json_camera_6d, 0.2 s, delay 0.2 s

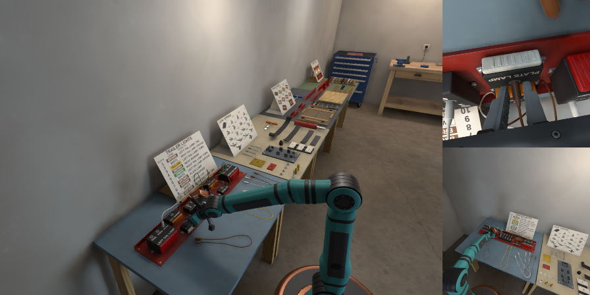R -174 380 1334, -64 47 61, -42 45 -79, 20. Base. Camera 1859, -1 -87 -49
{"arm": {"position": [-0.174, 0.380, 1.334], "rotation": [0.645, 0.759, 0.091, -0.420, 0.451, -0.787], "gripper": 0.020}, "base": [0.000, 0.000, 0.000]}

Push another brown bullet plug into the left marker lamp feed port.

{"arm": {"position": [-0.150, 0.339, 1.299], "rotation": [0.572, 0.819, -0.043, -0.508, 0.313, -0.803], "gripper": 0.020}, "base": [0.000, 0.000, 0.000]}
